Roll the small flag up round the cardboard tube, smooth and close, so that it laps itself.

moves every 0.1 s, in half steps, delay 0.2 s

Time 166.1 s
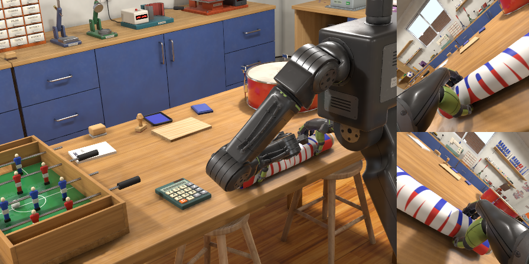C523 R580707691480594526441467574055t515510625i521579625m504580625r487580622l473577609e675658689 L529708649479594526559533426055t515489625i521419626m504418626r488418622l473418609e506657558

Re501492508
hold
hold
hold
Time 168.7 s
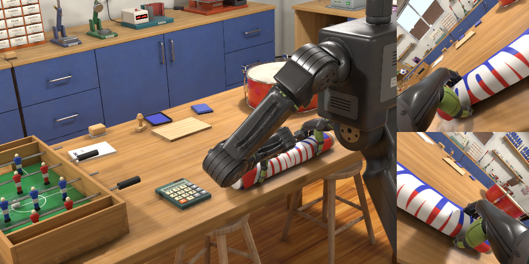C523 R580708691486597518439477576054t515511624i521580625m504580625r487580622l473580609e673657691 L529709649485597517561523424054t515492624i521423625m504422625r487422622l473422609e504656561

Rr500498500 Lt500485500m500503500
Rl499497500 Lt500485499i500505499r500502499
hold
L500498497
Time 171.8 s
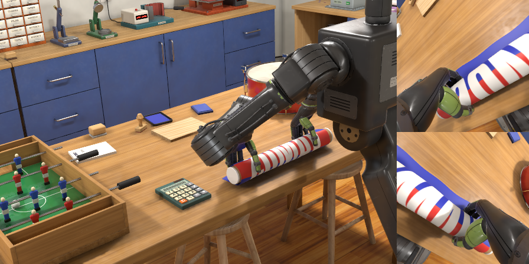C523 R579705693529589464444546569054t517511625i521580625m504580625r487580622l473579609e655650703 L527706650528588463555453431053t517491624i522424625m504423625r488421622l474421609e498649579

hold
hold
R504502501505502504500 L498502496503498502500
R504506501509502507500 L498506496508498506500
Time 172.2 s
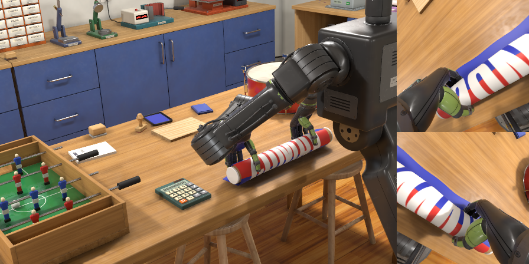C523 R579705693531587462445549568054t517511625i521580625m504580625r487580622l473579609e655650703 L527706650530588462554452431053t517491624i522424625m504423625r488421622l474421609e498649580

R507506498512500507500 L499506494510498510500r500502500
R508506496512500507500 L501504493510498510500
R508504496508502506500 L502504491508498506500
R511502493505502504500 L504504488505498504500
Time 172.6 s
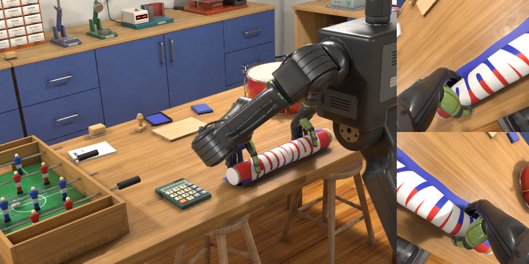C523 R579706693527591467443542570054t517511625i521580625m504580625r487580622l473579609e657651702 L527707650526590466556457429053t517491624i522424625m504423625r488421622l474421609e498650578

R512502491 L507502488
R513502490 L508500486
R513502490 L507500485
R513500490 L507502485
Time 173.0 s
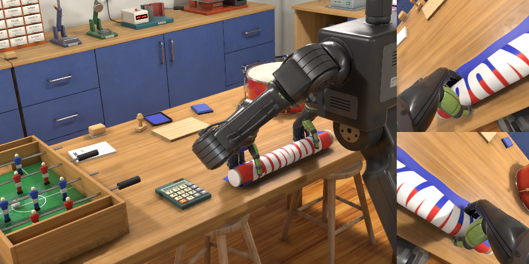C523 R580706692523593471441537572054t517511625i521580625m504580625r487580622l473579609e660651701 L528708649523593471558462427053t517491624i522424625m504423625r488421622l474421609e498650575

R512502491501502498500 L504502488499500502500
R509504495 L503502490500500503500
R508504496 L502504491
R507504498503502500500 L502504494502498501500
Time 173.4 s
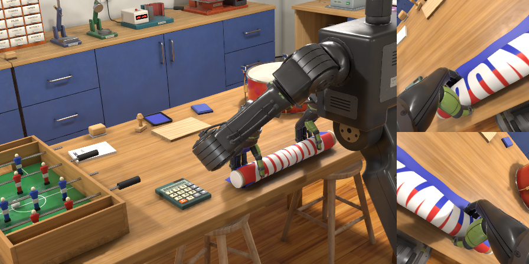C523 R582707690523593471441537572054t517511625i521580625m504580625r487580622l473579609e661652701 L530708647523593471557463427053t517491624i522423625m504423625r488421622l474421609e498651573

hold
hold
L498502496
L498502496497498500500
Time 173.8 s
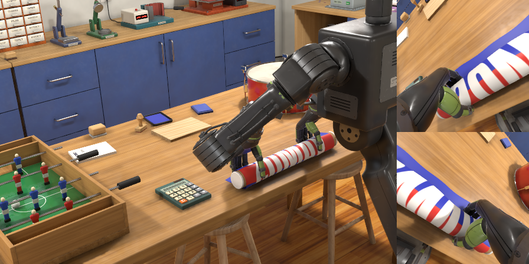C523 R582707689522594473441535573054t517511625i521580625m504580625r487580622l473579609e661652700 L530708646522594472558465427053t517491624i522424625m504423625r488421622l473421609e499651572

hold
hold
hold
R504500501 L498500496e495494504
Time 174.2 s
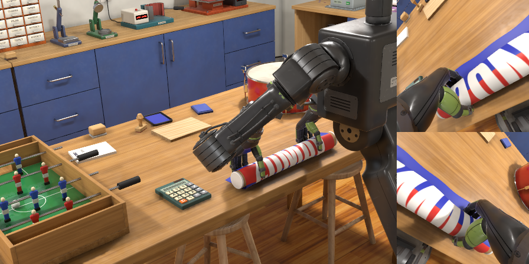C523 R582707689522594473441535573054t517511625i521580625m504580625r487580622l473579609e661652700 L530708646522593472558464427053t517491624i522424625m504423625r488421622l474421609e499651573

R503498502 L497498498
R501498506 L494498501
R498498509 L492498504
R498500509 L492498507
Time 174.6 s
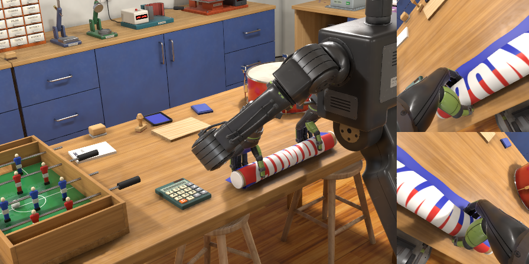C523 R582707689522593472441536573054t517511625i521580625m504580625r487580622l473579609e661652701 L530708647522593472558464427052t517491624i522424625m504423625r488421622l474421609e498650573

R497502508 L494502505
R498504506 L496504502
R499504502500500500500 L499504502
hold
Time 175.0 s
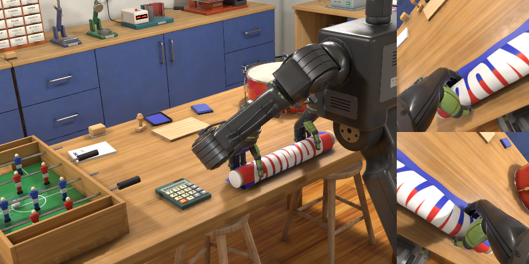C523 R581707691522593472442536573054t517511625i521580625m504580625r487580622l473579609e660652701 L529708648522593472558464427053t517491624i522424625m504423625r488421622l473421609e498650574

hold
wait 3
L501496498
R503498500t499509499i500499500m501500500r501501500l500502500 L501494498t499490500i499501501m500499500r500499500l499499501
R503494500t499498501i500507501m501508501r500509500l500510500 L500492500t499500501i500491501m500491501r500491500l499490500
